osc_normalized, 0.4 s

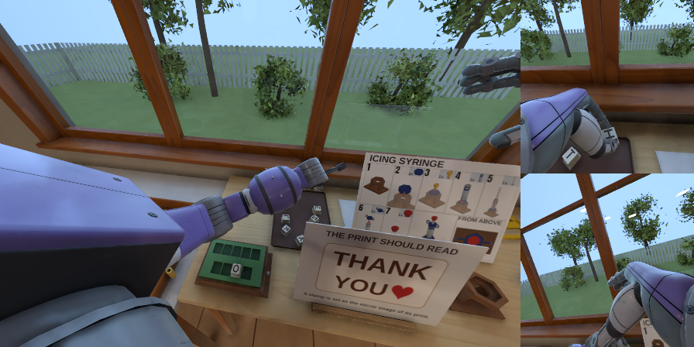R 428 -34 492, -11 85 -52, 89 32 33, 96, tips 15 -12 123, 21 106 124, 4 106 125, -13 107 122. L 620 166 88, 37 -33 -87, -66 -75 0, 7, tips 15 -31 124, 16 -62 125, 6 -44 63, -10 -42 56. Base. Camera 99 52 560, 60 46 -65, 61 -79 0

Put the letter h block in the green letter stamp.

[0.000, 0.000, 0.000, 0.000, 0.000, 0.000, -1.00, 0.000, 0.000, 0.000, 0.000, 0.000, 0.000, 0.000, 0.000, 0.000, 0.000, 0.000, 0.000, -0.131, -0.099, 0.228, -0.049, 0.043, -0.177, 1.00, 0.000, 0.000, 0.000, 0.000, 0.000, 0.000, 0.000, 0.000, 0.000, 0.000, 0.000, 0.000, 0.000, 0.000, 0.000]
